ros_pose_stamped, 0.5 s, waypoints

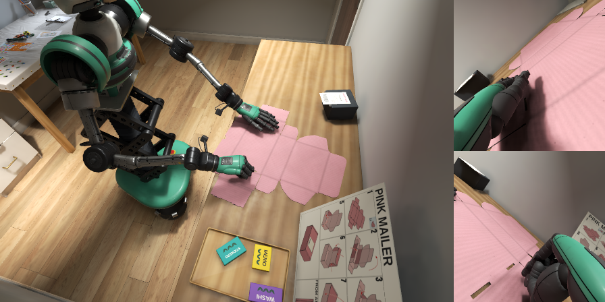R 617 -375 823, 53 1 -85, 85 4 53, 0, tips 21 44 80, 17 48 125, 6 44 74, -10 40 66, -22 39 60. L 645 -106 771, 28 -11 -95, -88 37 -30, 28, tips 55 -104 74, 26 -141 100, 5 -153 102, -18 -145 98, -40 -123 85. Base. Camera 616 -870 1591, -9 61 -79, 100 7 -6
right_pose: {position: {x: 0.6167, y: -0.3749, z: 0.8233}, orientation: {x: 0.666, y: 0.694, z: 0.193, w: 0.195}}
right_gripper: {position: 0.0000}
right_thumb: {thumb_x: 0.0211, thumb_y: 0.0442, thumb_z: 0.0803}
right_index: {index_x: 0.0172, index_y: 0.0480, index_z: 0.1245}
right_middle: {middle_x: 0.0061, middle_y: 0.0438, middle_z: 0.0742}
right_ring: {ring_x: -0.0098, ring_y: 0.0400, ring_z: 0.0661}
right_little: {little_x: -0.0219, little_y: 0.0386, little_z: 0.0595}
left_pose: {position: {x: 0.6452, y: -0.1063, z: 0.7707}, orientation: {x: -0.549, y: 0.822, z: -0.125, w: 0.087}}
left_gripper: {position: 0.0284}
left_thumb: {thumb_x: 0.0555, thumb_y: -0.1037, thumb_z: 0.0741}
left_index: {index_x: 0.0264, index_y: -0.1412, index_z: 0.1000}
left_middle: {middle_x: 0.0046, middle_y: -0.1531, middle_z: 0.1019}
left_ring: {ring_x: -0.0179, ring_y: -0.1445, ring_z: 0.0976}
left_little: {little_x: -0.0398, little_y: -0.1231, little_z: 0.0851}
base: {forward: 0.0000, left: 0.0000, turn_left: 0.000}

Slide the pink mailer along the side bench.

right_pose: {position: {x: 0.6169, y: -0.3769, z: 0.8073}, orientation: {x: 0.667, y: 0.692, z: 0.191, w: 0.199}}
right_thumb: {thumb_x: 0.0214, thumb_y: 0.0448, thumb_z: 0.0801}
right_index: {index_x: 0.0168, index_y: 0.0480, index_z: 0.1245}
right_middle: {middle_x: 0.0061, middle_y: 0.0438, middle_z: 0.0741}
right_ring: {ring_x: -0.0102, ring_y: 0.0406, ring_z: 0.0657}
right_little: {little_x: -0.0218, little_y: 0.0386, little_z: 0.0595}
left_pose: {position: {x: 0.6470, y: -0.1042, z: 0.7547}, orientation: {x: -0.548, y: 0.822, z: -0.125, w: 0.087}}
left_gripper: {position: 0.0287}
left_thumb: {thumb_x: 0.0551, thumb_y: -0.1036, thumb_z: 0.0741}
left_index: {index_x: 0.0267, index_y: -0.1431, index_z: 0.0973}
left_middle: {middle_x: 0.0045, middle_y: -0.1531, middle_z: 0.1018}
left_ring: {ring_x: -0.0179, ring_y: -0.1446, ring_z: 0.0975}
left_little: {little_x: -0.0401, little_y: -0.1223, little_z: 0.0857}
base: {forward: 0.0003, left: 0.0001, turn_left: 0.000}
